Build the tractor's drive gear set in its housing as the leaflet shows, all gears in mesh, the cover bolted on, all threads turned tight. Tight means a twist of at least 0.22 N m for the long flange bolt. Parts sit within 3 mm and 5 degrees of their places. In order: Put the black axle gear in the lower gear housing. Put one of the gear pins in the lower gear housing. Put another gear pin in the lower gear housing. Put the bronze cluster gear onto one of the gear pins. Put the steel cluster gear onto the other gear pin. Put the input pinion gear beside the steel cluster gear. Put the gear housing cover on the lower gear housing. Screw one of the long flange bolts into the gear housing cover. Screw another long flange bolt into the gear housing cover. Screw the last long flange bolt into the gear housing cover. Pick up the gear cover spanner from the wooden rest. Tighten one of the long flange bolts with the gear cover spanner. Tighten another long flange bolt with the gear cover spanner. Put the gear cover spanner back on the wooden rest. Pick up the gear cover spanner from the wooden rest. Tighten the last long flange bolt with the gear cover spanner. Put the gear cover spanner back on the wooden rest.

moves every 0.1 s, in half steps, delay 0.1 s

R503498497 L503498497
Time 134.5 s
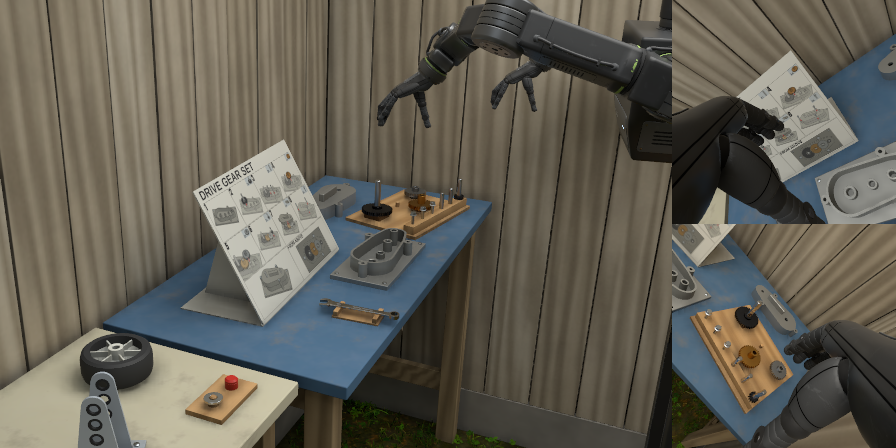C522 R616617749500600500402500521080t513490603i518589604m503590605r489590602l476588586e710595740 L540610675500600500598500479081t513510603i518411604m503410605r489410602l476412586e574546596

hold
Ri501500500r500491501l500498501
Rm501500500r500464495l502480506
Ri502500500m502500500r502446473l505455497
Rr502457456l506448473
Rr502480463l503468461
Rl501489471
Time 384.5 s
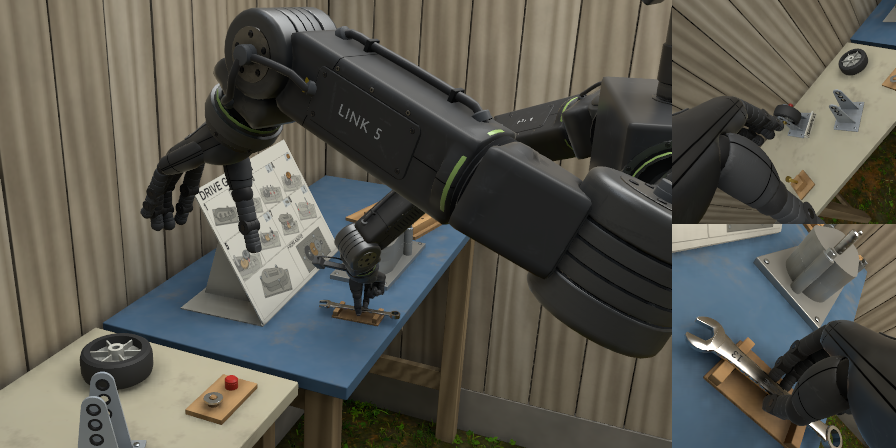C522 R516692611500600500527500596010t513528605i520552605m505551606r492534555l482533550e567597585 L473571418500600500580500440081t513510603i518411604m503410605r489410602l476412586e547551359

R501496499501498501500t501513496i499493498m500493497l501500498
R501482499501492501500t501515495i499491498m499492497r500500498l501501498e502482509
R503466500500484500500t501516494i499491497r500500498
R504460504500472500500m499492497r500500498l500500498
R505462506500460500500r500500498l500500498
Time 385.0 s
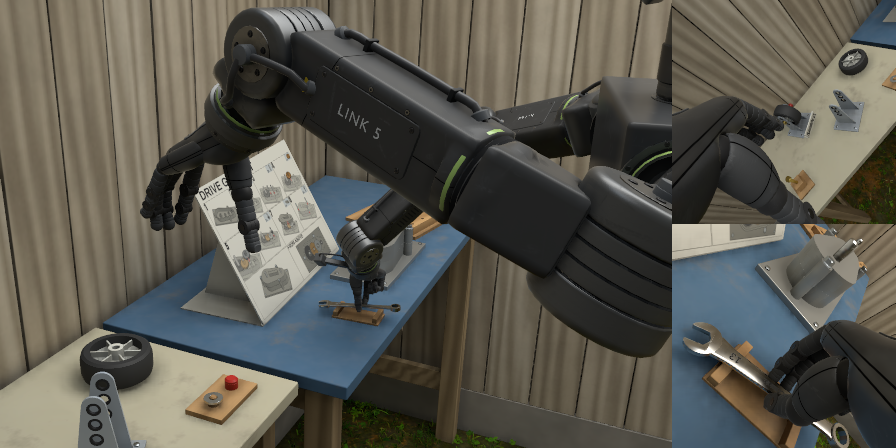C522 R516689611500600500521500598008t513529604i520550605m505550605r492534551l483533547e568595586 L473571418500600500580500440081t513510603i518411604m503410605r489410602l476412586e547551359

R508466509499454501500
R511470512499452501500t502516494r500500498l500500498
R512472513500450500500
R512472513500450500500
R512472513500450500500
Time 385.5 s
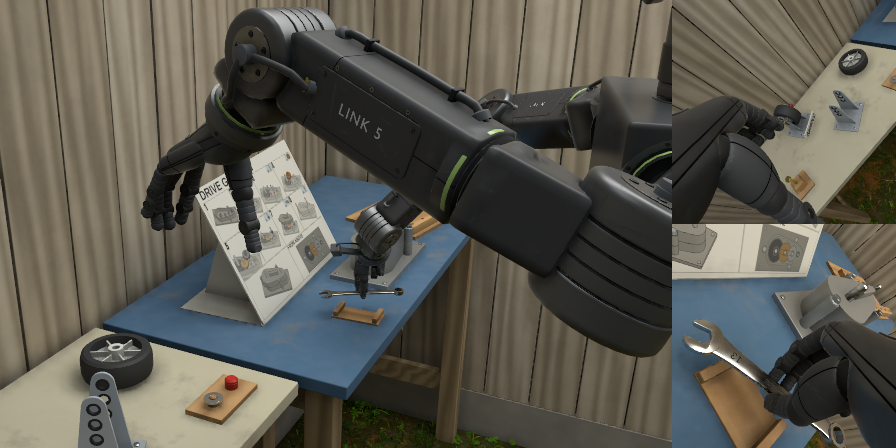C522 R518683613500600500490500600008t513529604i520550605m505550605r492534549l482533544e576588593 L473571418500600500580500440081t513510603i518411604m503410605r489410602l476412586e547551359

R513472515500450500500r500501499l500501499e540470523
R513472515500450500500
R515474516500450500500
R515474516499450501500
R513472518499450501500r500501499l500501500
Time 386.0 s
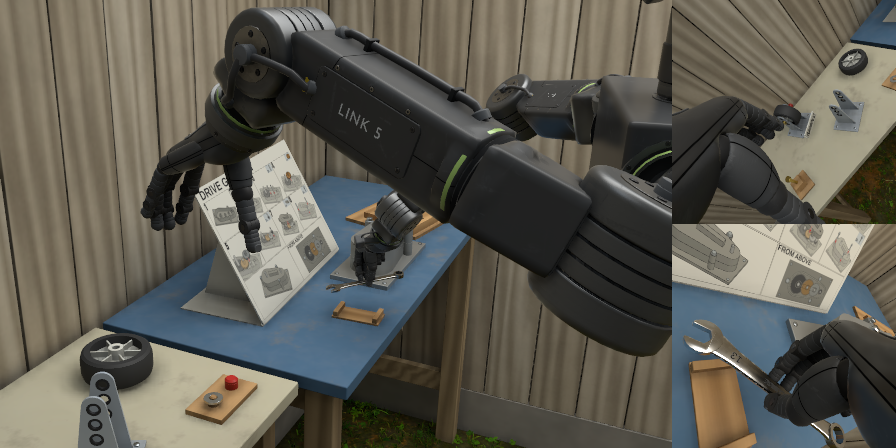C522 R520678617500600500457500590008t513529604i520550605m505550605r492534548l482534543e585583598 L473571418500600500580500440081t513510603i518411604m503410605r489410602l476412586e547551359

R512472516499450501500
R512472516500450500500
R512472516500450500500
R512474516500450500500
R512474516500450500500
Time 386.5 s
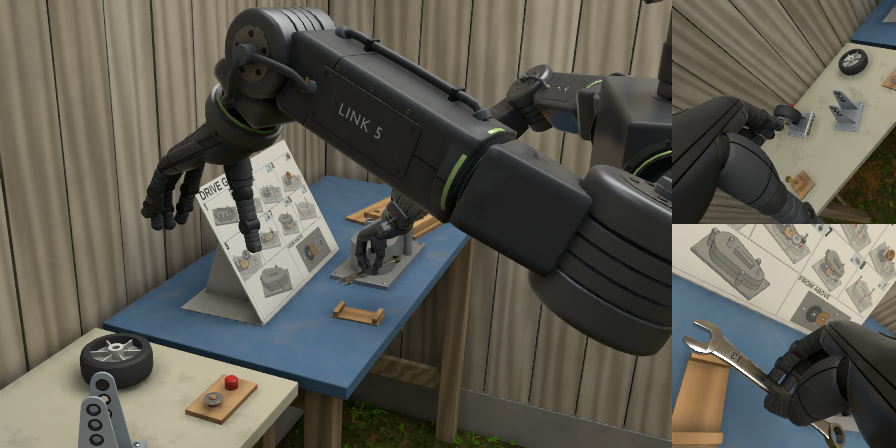C522 R522673620500600499429501570008t513529604i520550605m505550605r492535547l482535543e594579601 L473571418500600500580500440081t513510603i518411604m503410605r489410602l476412586e547551359

R515474516500450500500e532488506
R512472516499450501500e531490504
R513474515499450501500e525494504
R512472516499450501500e518488502
R512472516501450501500e515494502
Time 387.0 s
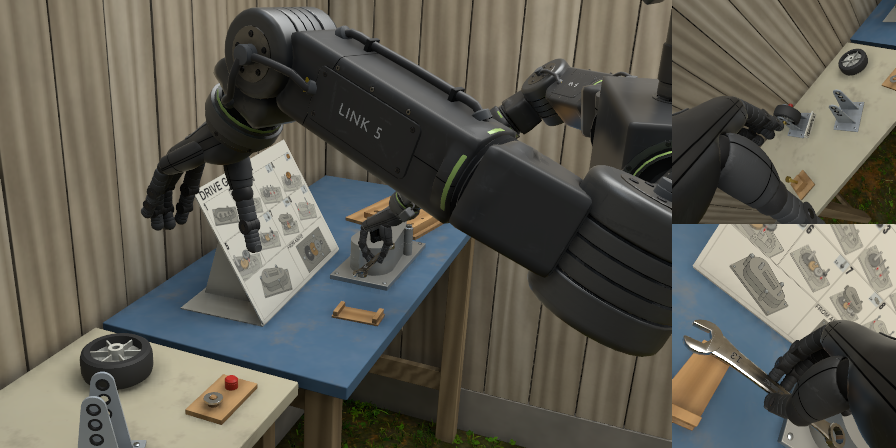C522 R524668623501600499409502542008t513529604i520550605m505550605r492535547l482535543e601576602 L473571418500600500580500440081t513510603i518411604m503410605r489410602l476412586e547551359

R510470518501450501500
R510472518501450501500r499501500
R509472516500448503500
R511470515500450503500
R511468515500456503500
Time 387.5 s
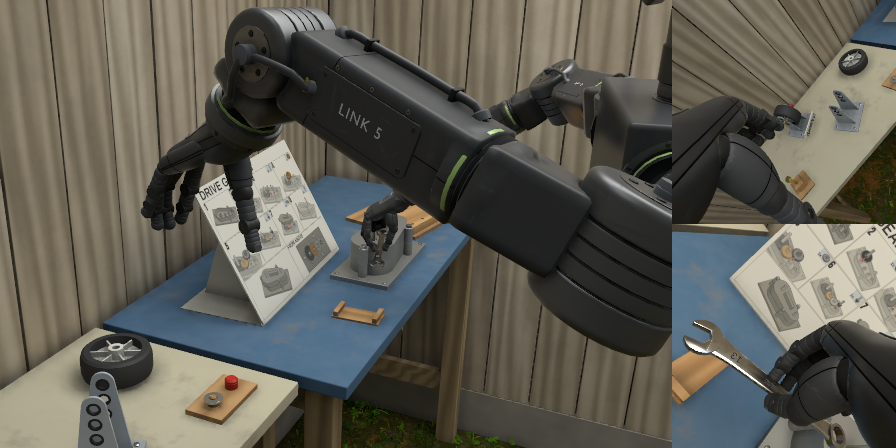C522 R526663627502600500401502510008t513529604i520550605m505550605r491536547l482535543e604576602 L473571418500600500580500440081t513510603i518411604m503410605r489410602l476412586e547551359

R511468515500466503500
R508476509
hold
hold
R503496500
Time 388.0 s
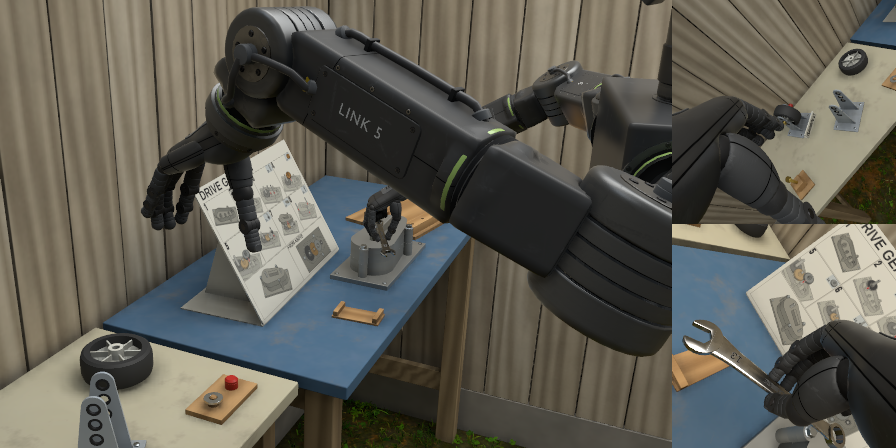C522 R527659629501600500400501492008t513529604i520550605m505550605r491536547l482535543e605577602 L473571418500600500580500440081t513510603i518411604m503410605r489410602l476412586e547551359

hold
hold
hold
B502495500
B505487500
B509478500
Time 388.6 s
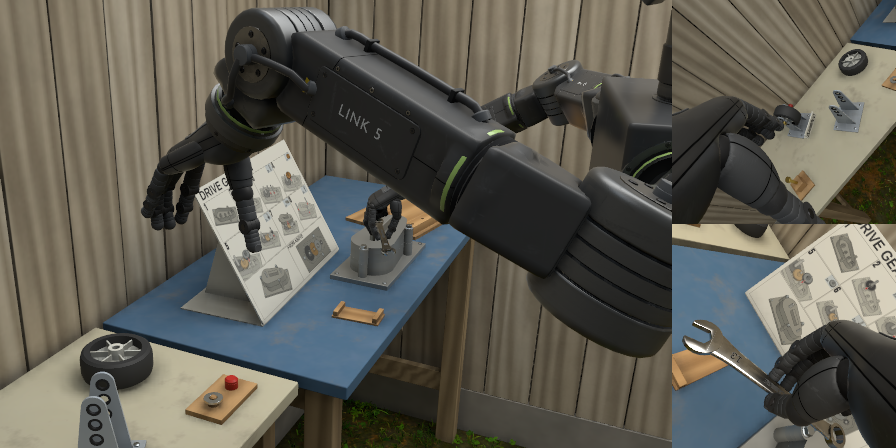C522 R527658630501600500400501492008t513529604i520550605m505550605r491536547l482535543e605577603 L473572418500600501580500440081t513510603i518411604m503410605r489410602l476412586e547551360

B513469500
B517460501
B520453501
B522448501
B523444500
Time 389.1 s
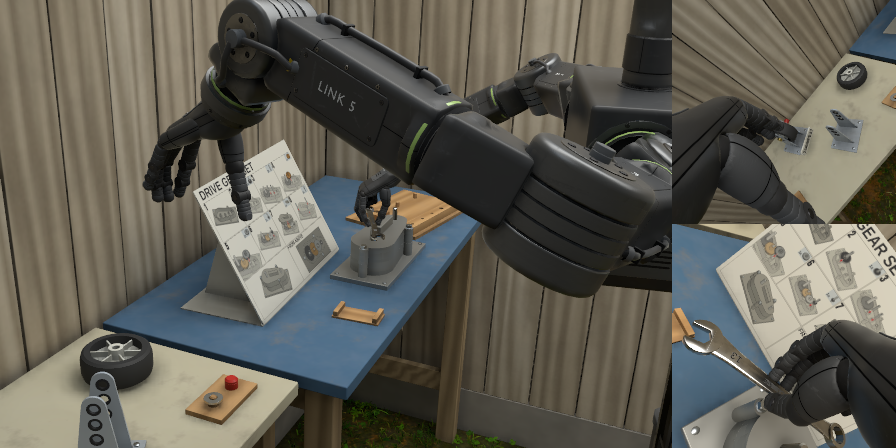C522 R523659652501600500400501492008t513529604i520550605m505550605r491536547l482535543e601577622 L468572440500600500580500440081t513510603i518411604m503410605r489410602l476412586e543551379

B525440500
B526439501
B526439501
B525440500
B523443500
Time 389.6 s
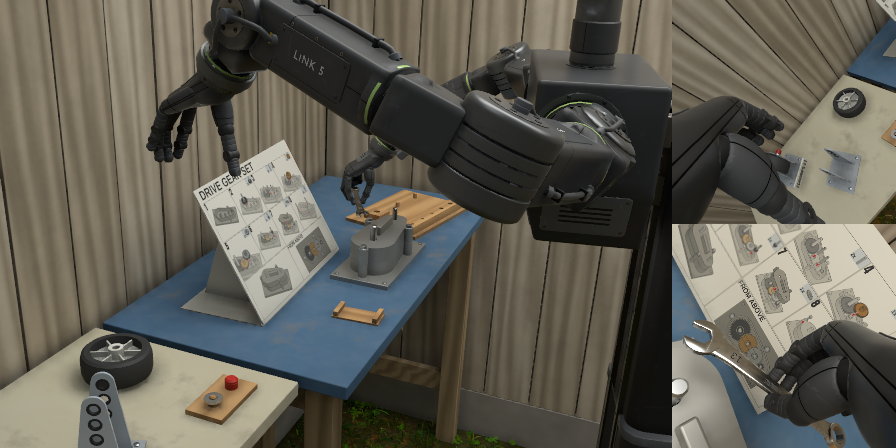C522 R515659687501600500400501491008t513529604i520550605m505550605r491536547l482535543e594577656 L461571475500600500580500440081t513510603i518411604m503410605r489410602l476412586e536551413

B522447501
B520453501
B517460500
B513468500
B509476500
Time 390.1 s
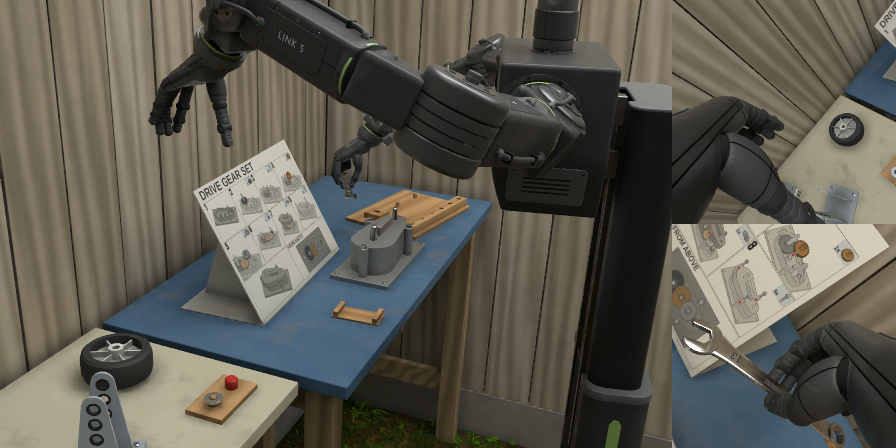C522 R509659715501600499400501491008t513529604i520550605m505550605r491536547l482535543e588577685 L456571503500600500580500440081t513510603i518411604m503410605r489410602l476412586e531552442

B506485500
hold
hold
hold
hold
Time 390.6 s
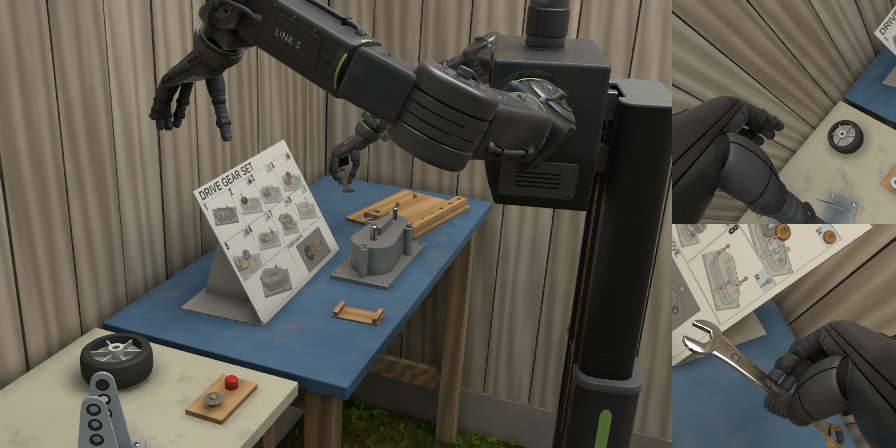C522 R509659719501600500400501491008t513529604i520550605m505550605r491536547l482535543e587576693 L455571507500600500580500440081t513510603i518411604m503410605r489410602l476412586e529552449

hold
R503502503500498500500
R510510499505490503500
R517520495511478506500
R523528493514470509500
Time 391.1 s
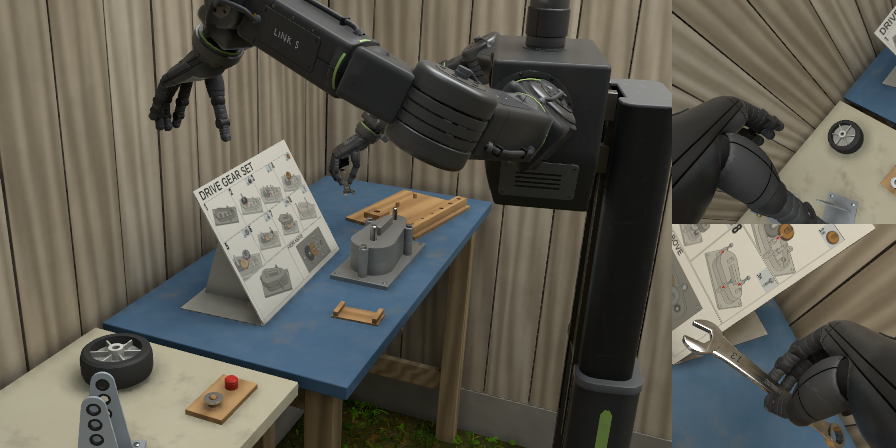C522 R509660720500600501401500489008t513529604i520550605m505550605r491536547l482535543e587577692 L455571508500600500580500440081t513510603i518411604m503410605r489410602l476412586e529551449

R524534494515466511500
R523536496515466511500
R519538497515466508500
R516538497512472508500
R510536496510480505500
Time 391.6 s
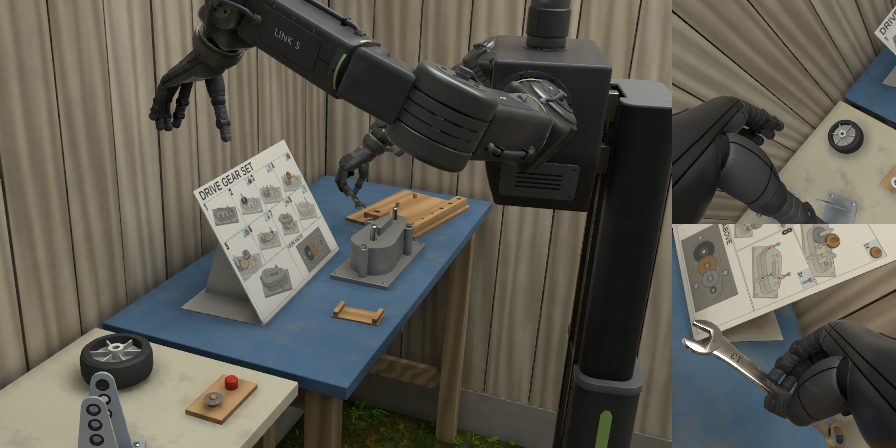C522 R513667719492599510406496466008t513529604i520550605m505550605r491536547l482535543e587580692 L455571507500600500580500440081t513510603i518411604m503410605r489410602l476412586e529551449

R506524497
hold
hold
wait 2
R503500497497502500500
R503500497496502501500e501510499
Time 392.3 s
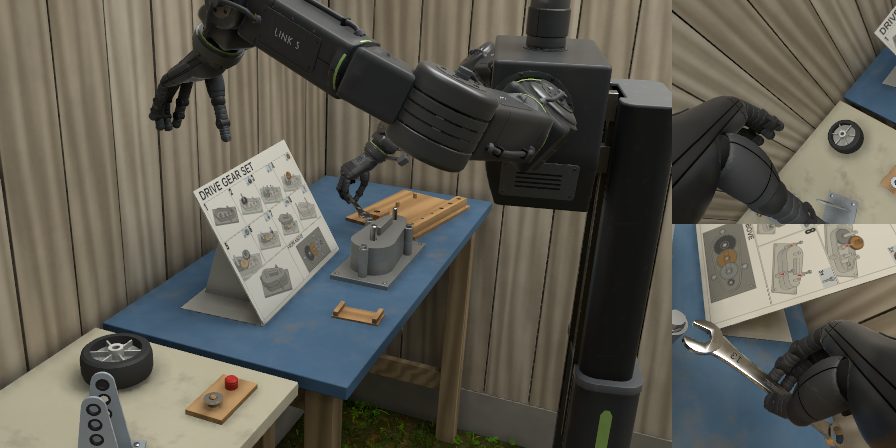C522 R513671719490599513408496460008t513529604i520550605m505550605r491536547l482535543e586583692 L455571507500600500580500440081t513510603i518411604m503410605r489410602l476412586e529551449

R503500497493504501500e503514497
R506502497493504501500
R506500497493504501500
R506502497493502501500
R504500496494502500500t503516494m500491496
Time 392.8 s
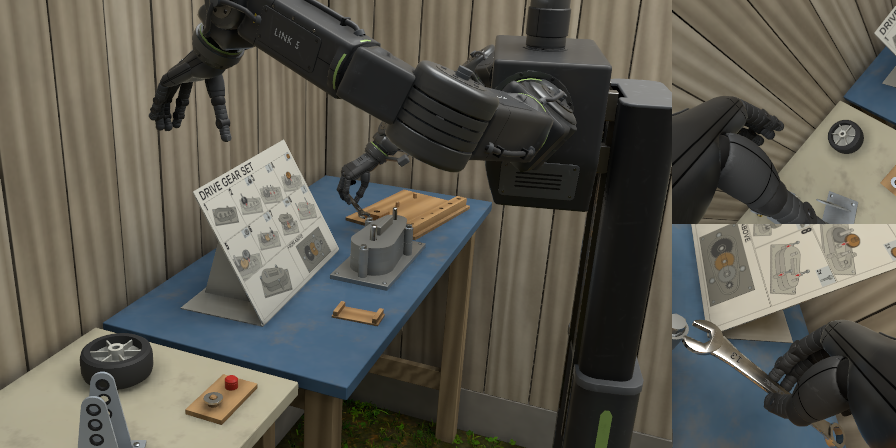C522 R514671719490599509408494462008t513529604i520550605m505550605r491536547l482535543e586584691 L455571507500600500580500440081t513510603i518411604m503410605r489410602l476412586e529551449

R504500496
R504500496
R504500496497500497500e501510499
R504500496
R505500493496500498500
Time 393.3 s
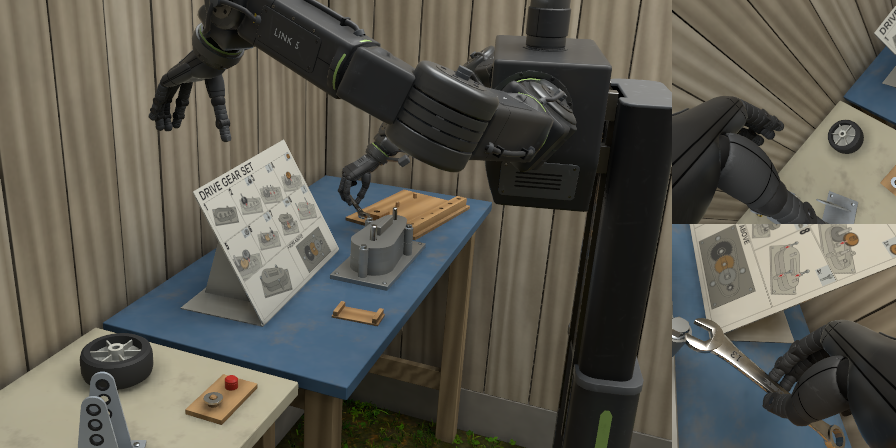C522 R514672718490599506407493463008t514529604i520550605m506550605r491536547l482535543e586585691 L455571507500600500580500440081t513510603i518411604m503410605r489410602l476412586e529551449

R505500493496500498500
R506502492496500498500
R506502492496500496500
R506504492496500496500
Re500510497
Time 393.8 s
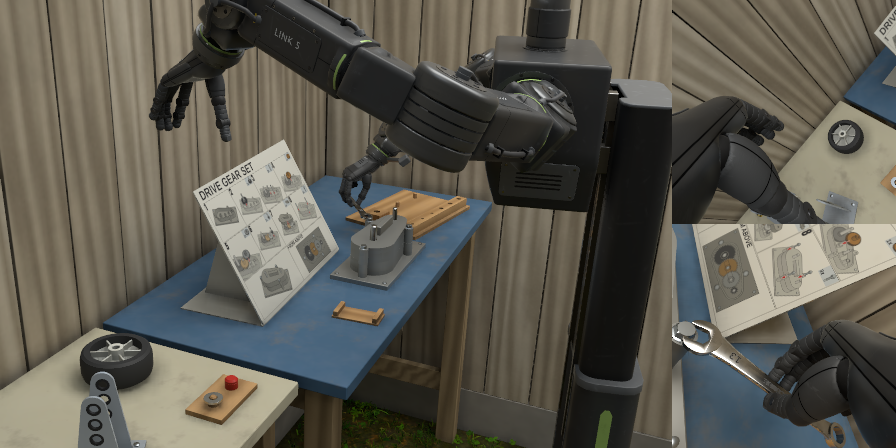C522 R515673717492600503407494463008t513529604i520550605m506550605r491536547l482535543e586586691 L455571507500600500580500440081t513510603i518411604m503410605r489410602l476412586e529552449

hold
hold
R503498497
hold
hold
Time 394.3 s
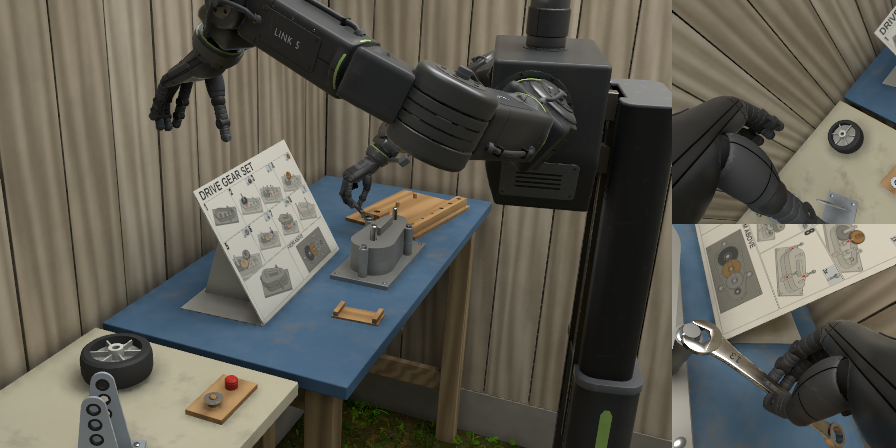C522 R515673717494600502407495463008t513529604i520550605m506550605r491536547l482535543e587587691 L455571507500600500580500440081t513510603i518411604m503410605r489410602l476412586e529551449

R503500495496500498500
R506502492495500497500
R508502491493500495500
R509502492495504497500
R516500497496516498500e515498502
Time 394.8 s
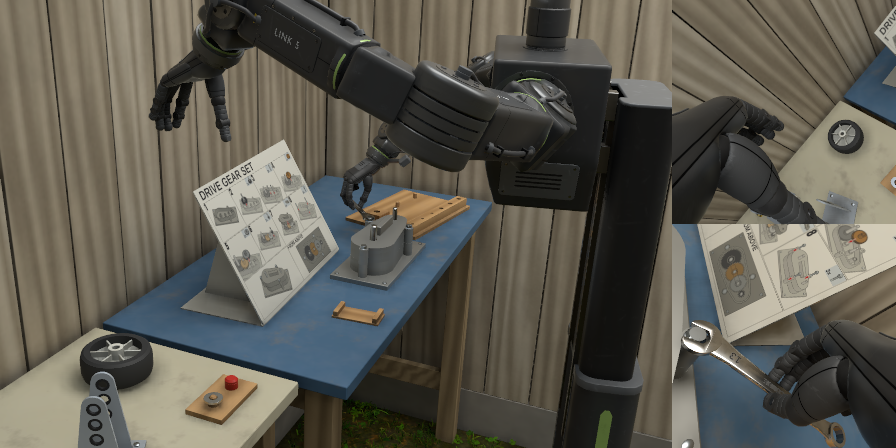C522 R516674716495600499407495463008t513529604i520550605m506550605r491536547l482535543e586587691 L455571507500600500580500440081t513510603i518411604m503410605r489410602l476412586e529551449

R523500501499530499500e532492503
R530498503499540499500e541480504
R532498503500544500500e537470505
R534496502500546500500
R534496499500546500500
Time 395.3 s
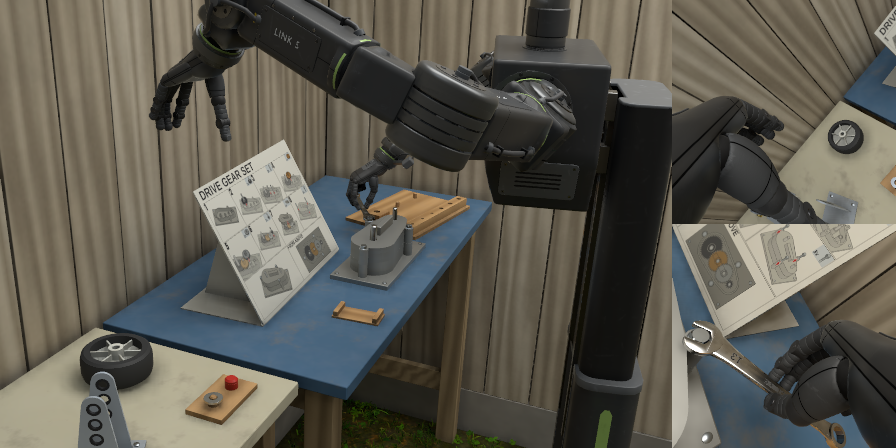C522 R520674717496600499401496484008t513529604i520550605m506550605r491536547l482535543e592585691 L455571508500600500580500440081t513510603i518411604m503410605r489410602l476412586e529551449

R530498497500542500500 L502500496
R527498497500534500500
R523498496500528500500
R522498494500526500500
R522500494500526500500
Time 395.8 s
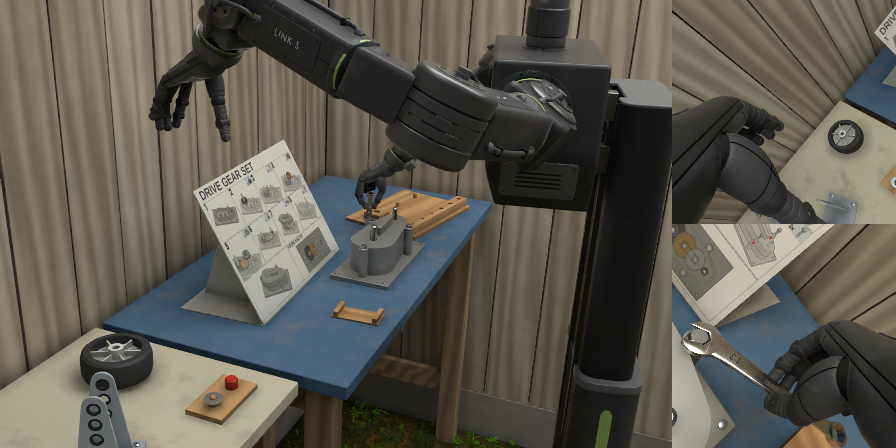C522 R525674717496600500401496510008t513529604i520550605m506550605r491536547l482535543e596579692 L455571508500600500580500440081t513510603i518411604m503410605r489410602l476412586e529551449

R520500493500524500500
hold
hold
R507498496500504500500
hold
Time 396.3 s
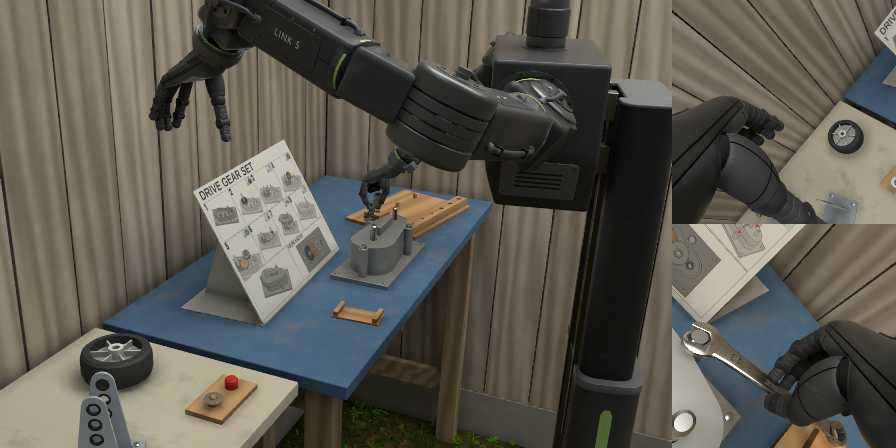C522 R527674717496600501402496521008t512530604i520551605m506551605r491536547l482535543e598577692 L455571508500600500580500440081t513510603i518411604m503410605r489410602l476412586e529551449

hold
hold
R502498496500494500500
R499498499500490500500
R499496501503492500500
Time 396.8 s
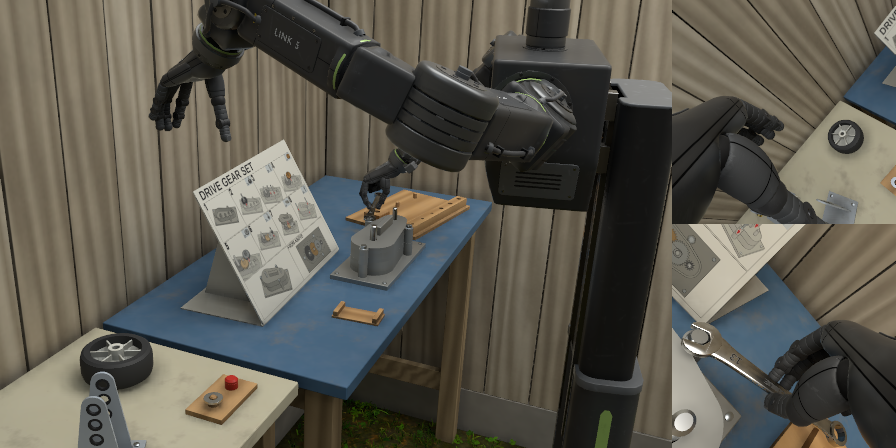C522 R527674717496600501402496521008t512529604i520551605m506550605r491536547l482535543e598576692 L455571508500600500580500440081t513510603i518411604m503410605r489410602l476412586e529551449

R498494504506494500500
R500490508508498500500
R501488513511500501500
R502486517514500501500
R502484520515500502500
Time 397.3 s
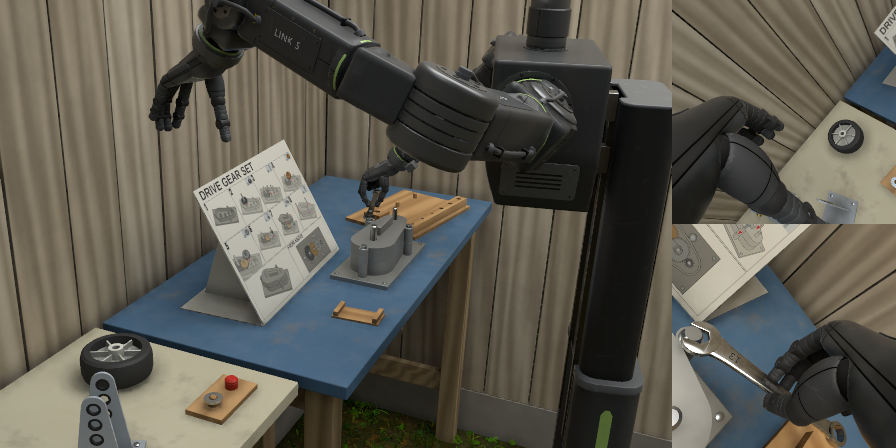C522 R527673718496600505402495518008t513529604i520550605m506550605r491536547l482535543e598577692 L455571507500600500580500440081t513510603i518411604m503410605r489410602l476412586e529551449

R501486516513500502500
hold
hold
hold
hold
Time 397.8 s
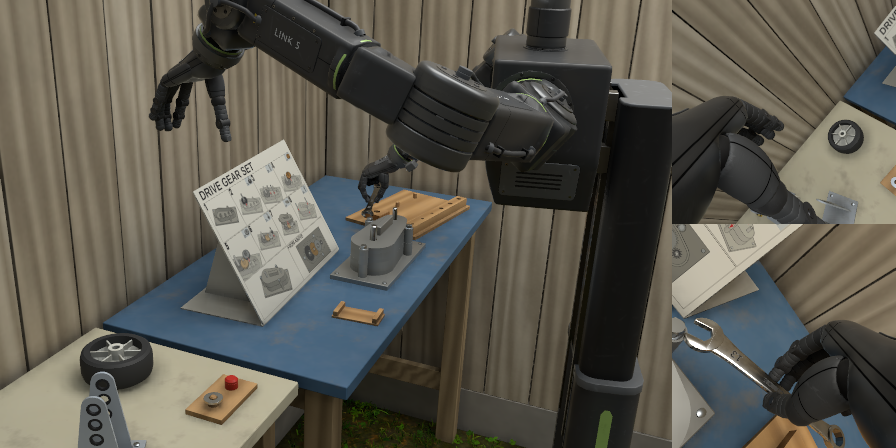C522 R526671721494599511402493517008t514529604i520551605m506550605r491536547l482535543e598575692 L455571507500600500580500440081t513510603i518411604m503410605r489410602l476412586e529551449

R509478498
R517456495
R533442492
R547440490e540440494
R552450489e546452491
R547462490e544468490
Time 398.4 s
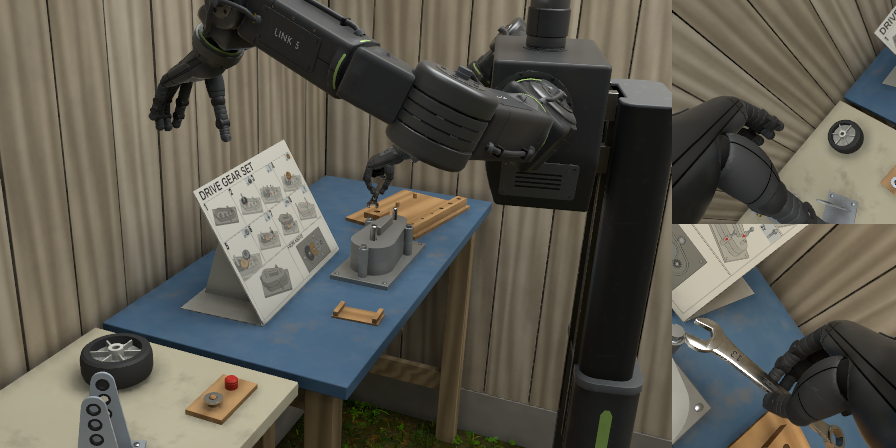C522 R530664720495599512402493517008t514529604i520551605m506550605r491536547l482535543e602568692 L455571507500600500580500440081t513510603i518411604m503410605r489410602l476412586e529552449

R533476492e533482492
Re520494495
hold
hold
hold
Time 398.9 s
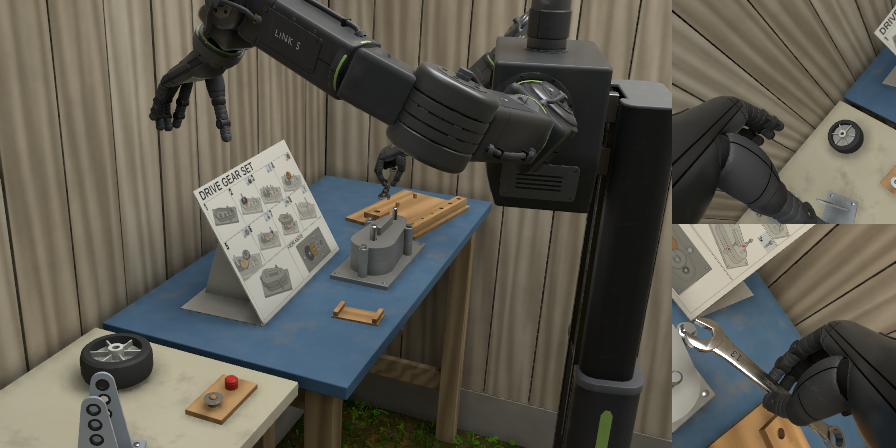C522 R536659719495599512402493517008t514529604i520551605m506550605r491536547l482535543e608564690 L455571507500600500580500440081t513510603i518411604m503410605r489410602l476412586e529552449

hold
hold
hold
B498505500
B494514500
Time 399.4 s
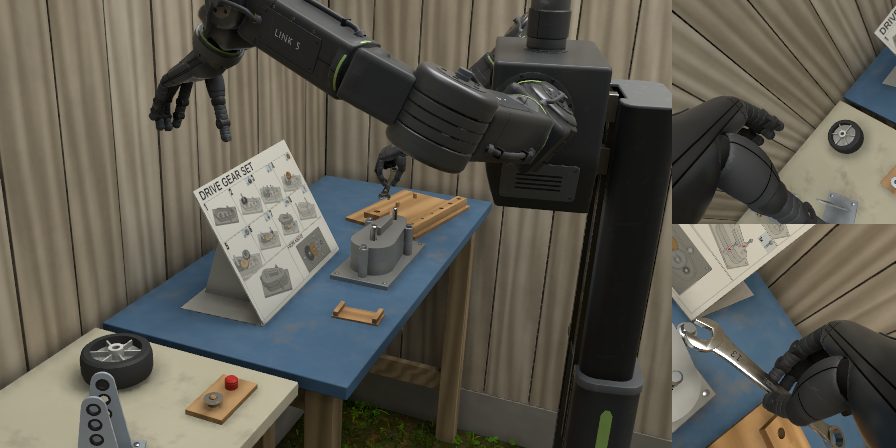C522 R536659719495599511402493517008t514529604i520551605m506550605r491536547l482535543e609564690 L455571507500600500580500440081t513510603i518411604m503410605r489410602l476412586e529552449

R503496495 B490523499
B487532499
B484541499
B480548499
B478554499
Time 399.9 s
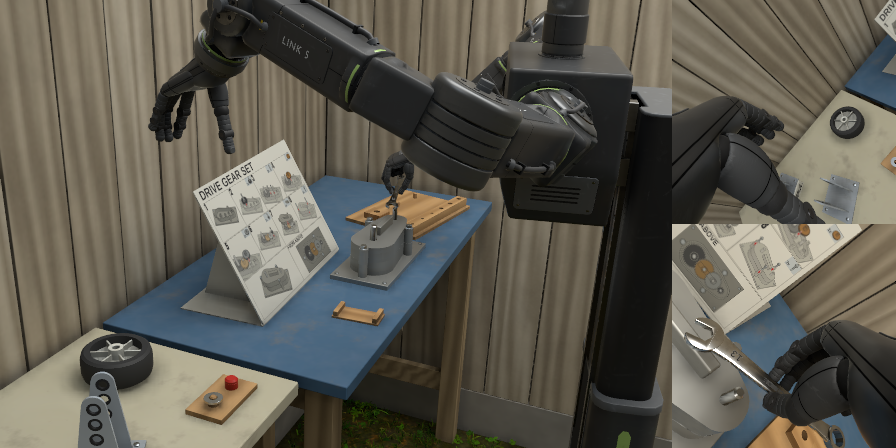C522 R541659702495599511402493517008t514529604i520551605m506550605r491536547l482535543e612563675 L459571490500600500580500440081t513510603i518411604m503410605r489410602l476412586e532552434

Rt501515495i499492498 B476558499
B475561499
B474562499
B475563499
B475561498
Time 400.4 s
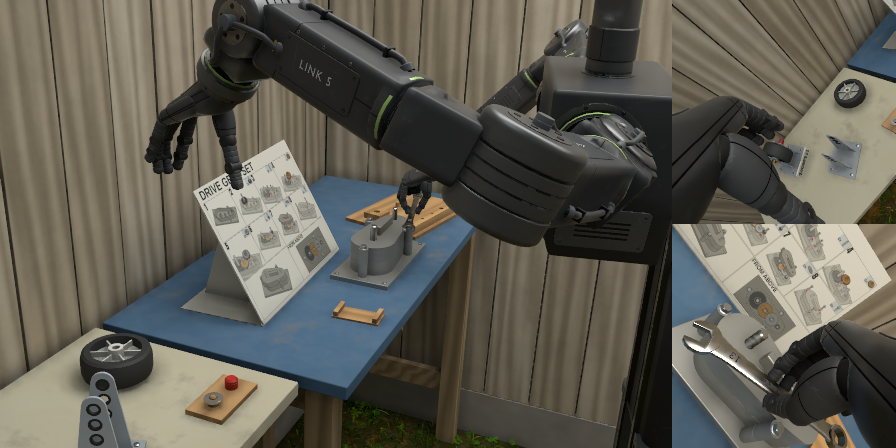C522 R548659667495599512402493518008t514529605i520550606m506550605r491536547l482535543e619564642 L465571456500600500580500440081t513510603i518411604m503410605r489410602l476412586e538552401

B476558498
B478553499
B481547499
B484540499
B487532499
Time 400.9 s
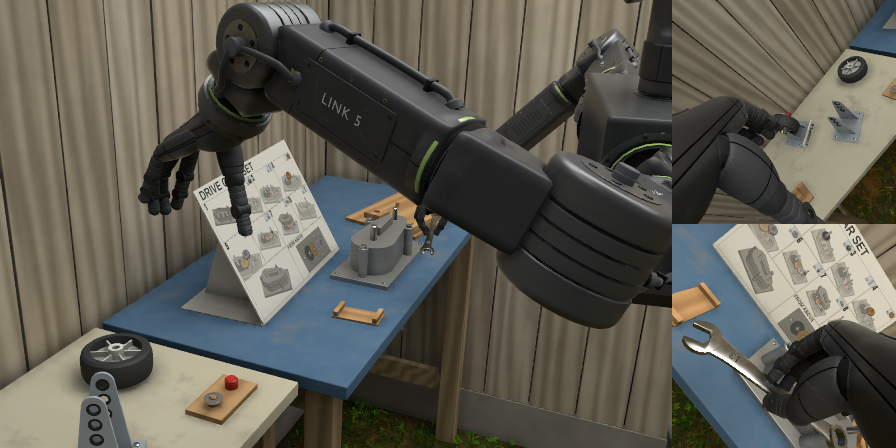C522 R554659636495599512402493518008t514529605i520550606m506550605r491536547l482535543e626564610 L470572425500600501579500439081t513510603i518411604m503410605r489410602l476412586e543552370

B491523500
B495513500
hold
hold
hold
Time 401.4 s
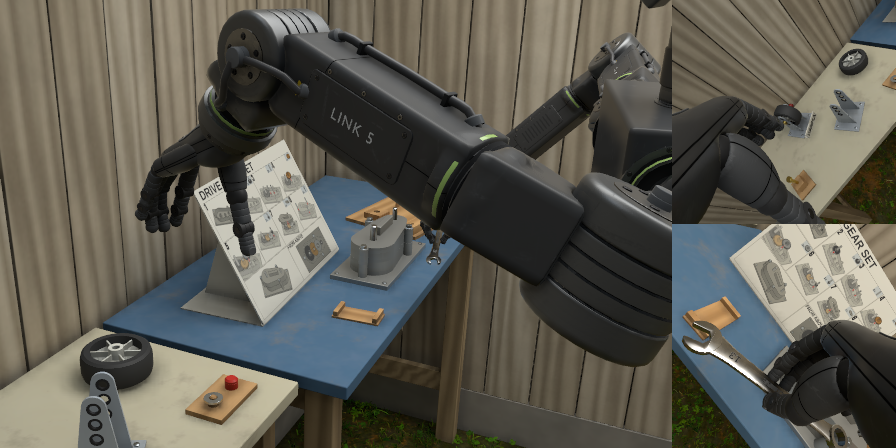C522 R556659627495599512402493518008t514529605i520550606m506550605r491536547l482535543e628564598 L472572417500600500579500439081t513510603i518411604m503410605r489410602l476412586e545552359

hold
hold
hold
hold
hold
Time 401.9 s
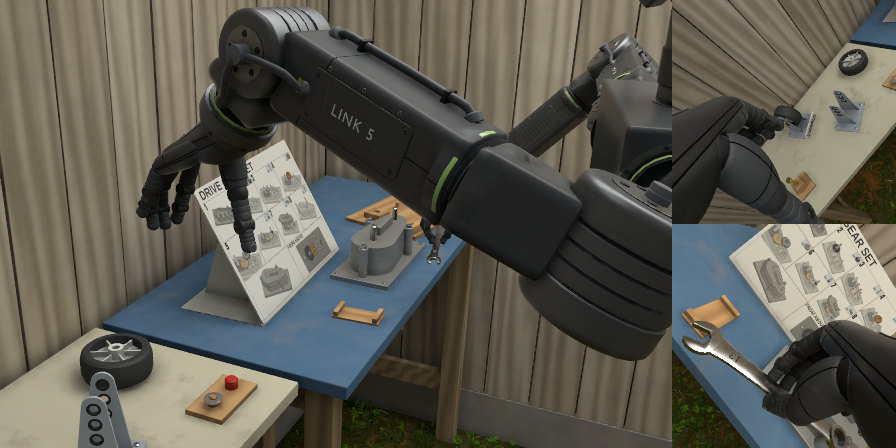C522 R556659628495599512402493518008t514529605i520550606m506550605r491536547l482535543e628564598 L472571417500600500579500439081t513510603i518411604m503410605r489410602l476412586e545552359

hold
hold
hold
hold
Re506508497
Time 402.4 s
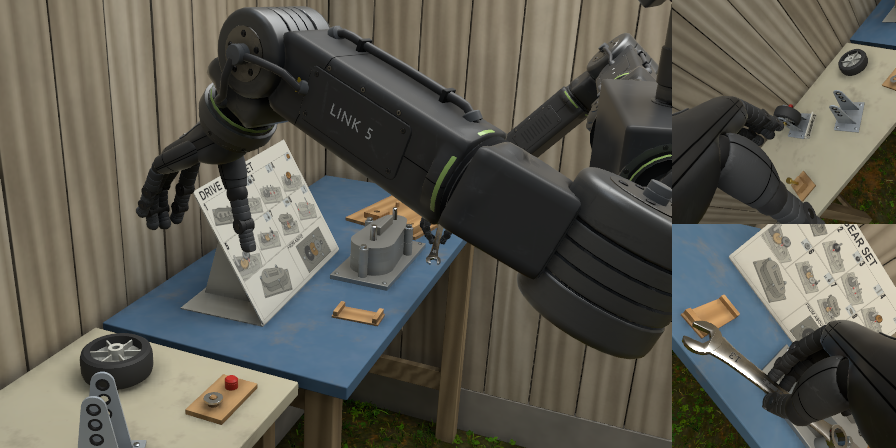C522 R556659628495599512402493518008t514529605i520550606m506550605r491536547l482535543e628564598 L472571418500600500579500439081t513510603i518411604m503410605r489410602l476412586e545552359

Re511512498
Re516516496
Re520522495
R499502496500504500500
R493504493499512501500e481494506
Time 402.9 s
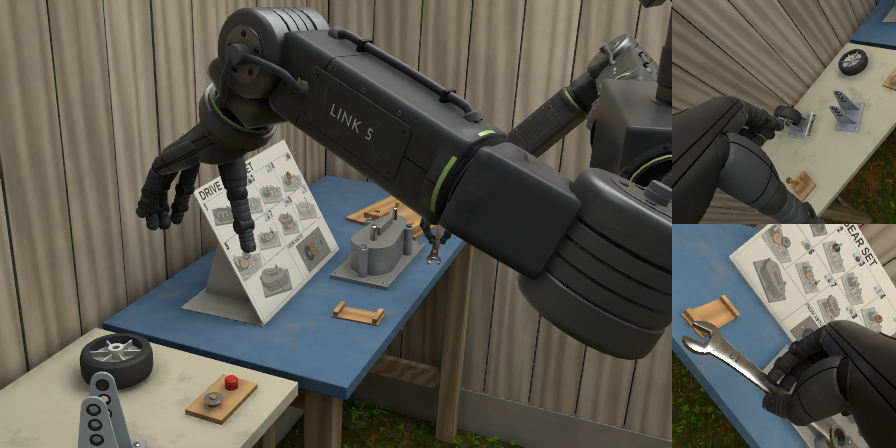C522 R556659628495599511402493519008t514529605i520550606m506550605r491536547l482535543e628564598 L472571418500600500579500439081t513510603i518411604m503410605r489410602l476412586e545552359

R488508492499518501500e536556492
R483508491499524501500e460486507
R481512491497530500500e546580488
R474518486497538500500e429482511
R464522484496546501500e526582498
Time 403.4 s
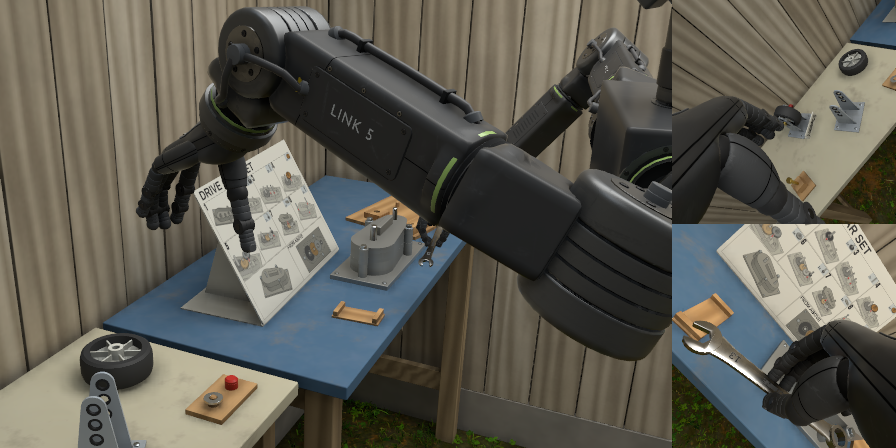C522 R554661627496599511405492529008t514529605i520550606m506550605r491536547l482535543e623562599 L472571418500600500579500439081t513510603i518411604m503410605r489410602l476412586e545552359

R458528478494554503500e368472507 Le500496500
R450530475494558503500
R442534466493560498500t500516494
R416540444490560501500
R396562416486560505500
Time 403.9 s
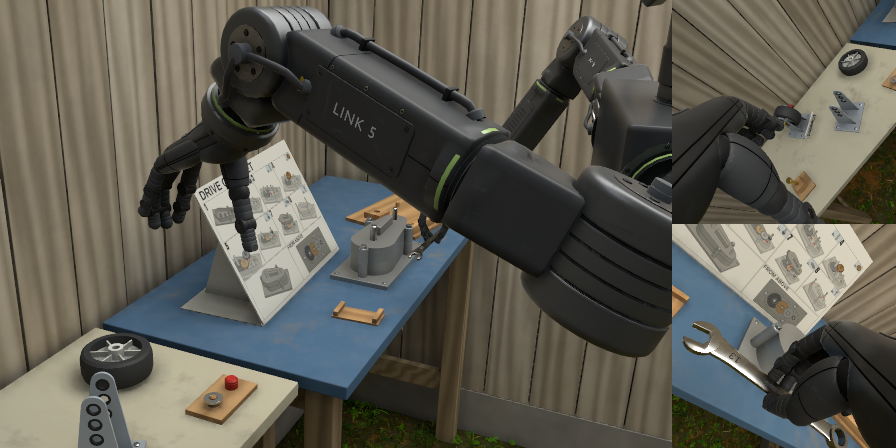C522 R554659634497599515419489558008t513529605i520550606m506550605r491536547l482535543e613557600 L472571418500600500579500439081t513510603i518411604m503410605r489410602l476412586e545551359

R388584396481558506500e170520393 Le499502499
R402588397481554509500e267548397
R431562425488556505500
R456536459500560500500
R462526473507564496500
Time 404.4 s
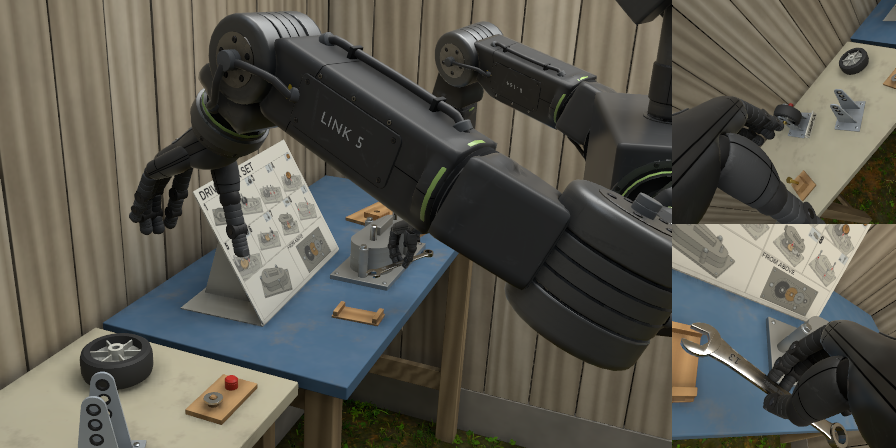C522 R537670621494600501443496582008t513529604i520550606m506550605r491536547l482535543e559557582 L471572417500600500579500439081t513510603i518411604m503410605r489410602l476412586e545553359

R459522476513566491500
R452524474519570485500
R448524469526574481500
R446524465534578477500
R449524462538582473500
